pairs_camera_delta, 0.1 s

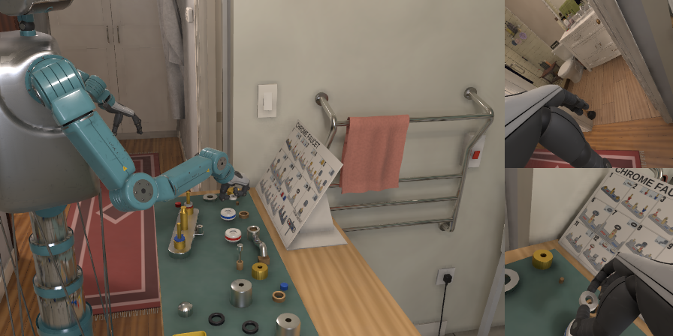R -62 100 1576, -17 77 62, 86 -19 47, 13, tips 17 25 106, 18 63 108, 6 44 68. L -479 -128 1850, -2 92 39, -71 27 -66, 96, tips 15 12 123, 21 -106 124, 4 -106 125. Base. Camera 780, 2 -92 -39

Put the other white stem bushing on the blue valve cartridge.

R: position x=-27 y=+2 z=-51 rotation rx=+0.2 ry=+1.2 rz=+1.0 grip=-4 thumb thumb_x=+0 thumb_y=+2 thumb_z=-1 index index_x=+1 index_y=-4 index_z=-2 middle middle_x=+0 middle_y=+0 middle_z=+0 | L: position x=+0 y=+0 z=+0 | base forward=+0 left=+0 turn_left=+0.0
